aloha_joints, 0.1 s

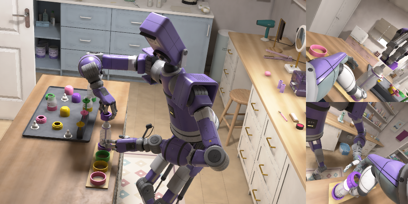R joints 110 36 -74 106 115 -76 -42, 403 -12 201, 0 0 -100, -37 93 0, 48, tips 15 12 124, 24 74 126, 6 76 125, -10 42 56. L joints 34 63 -50 136 -19 -22 145, 394 48 97, 16 -94 -31, -99 -17 0, 78, tips 15 0 124, 24 -93 126, 6 -93 125, -10 -40 66. Torso joints 439. Base. Camera 1128 1507 1155, -48 -75 -46, -86 49 10
[0.593, 1.093, -0.871, 2.365, -0.336, -0.388, 2.527, 0.81, 0.015, 0.000, 0.124, 0.024, -0.093, 0.126, 0.006, -0.093, 0.125, -0.010, -0.040, 0.066, 1.927, 0.635, -1.300, 1.856, 2.002, -1.321, -0.741, 0.50, 0.015, 0.012, 0.124, 0.024, 0.074, 0.126, 0.006, 0.076, 0.125, -0.010, 0.042, 0.056, 0.439, 0.000, 0.000, 0.000]

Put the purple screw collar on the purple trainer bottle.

[0.593, 1.093, -0.871, 2.365, -0.337, -0.387, 2.527, 0.81, 0.015, 0.000, 0.125, 0.024, -0.093, 0.126, 0.006, -0.093, 0.125, -0.010, -0.040, 0.066, 1.920, 0.631, -1.304, 1.861, 1.990, -1.307, -0.734, 0.35, 0.016, 0.026, 0.123, 0.023, 0.067, 0.124, 0.006, 0.070, 0.124, -0.010, 0.042, 0.057, 0.439, 0.000, 0.000, 0.000]
